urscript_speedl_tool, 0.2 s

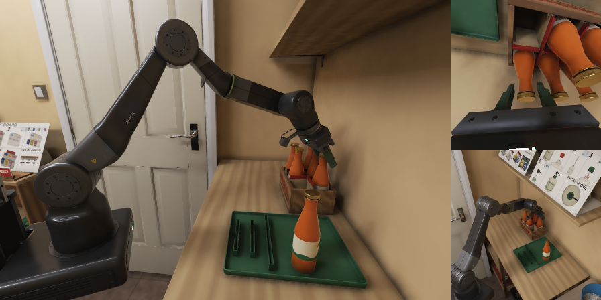R 333 234 634, 56 82 10, -16 -1 99, 48. Base. Camera 414, 0 29 96, 100 1 0

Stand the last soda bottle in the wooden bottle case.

speedl(in_tool([-0.045, -0.006, -0.080, 0.03, 0.00, 0.04]), a=5)
rq_move(144)
set_base([0.000, 0.000, 0.00])
